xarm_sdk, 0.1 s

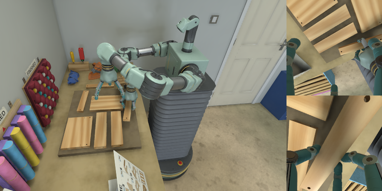R 394 100 107, 4 0 -100, -98 19 -4, 36, tips 0 -38 146, 11 16 141, -11 16 141. L 517 200 325, 0 0 -100, 0 -100 0, 142, tips 0 82 147, 71 -41 147, -71 -41 147. Base. Camera 484 946 900, -16 -76 -63, -99 16 6
right.set_servo_cartesian([394.0, 100.3, 107.2, -178.0, 0.2, -101.0])
right.set_gripper_position(217)
right.move_thumb(0.0, -38.5, 146.4)
right.move_index(11.5, 16.4, 141.2)
right.move_middle(-11.3, 16.4, 141.2)
left.set_servo_cartesian([516.8, 200.5, 324.8, 179.9, 0.1, 0.0])
left.set_gripper_position(850)
left.move_thumb(0.0, 82.0, 146.6)
left.move_index(71.1, -41.0, 146.5)
left.move_middle(-71.1, -41.0, 146.5)
base.move(0.0, 0.0, 0.0)

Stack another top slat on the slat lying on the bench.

right.set_servo_cartesian([430.0, 37.7, 125.9, -178.3, -0.3, -113.5])
right.set_gripper_position(130)
right.move_thumb(0.0, -11.6, 137.4)
right.move_index(3.0, 2.1, 134.2)
right.move_middle(-3.1, 2.1, 134.3)
left.set_servo_cartesian([517.2, 199.5, 324.8, 179.9, 0.1, 0.0])
base.move(0.1, -0.1, 0.0)
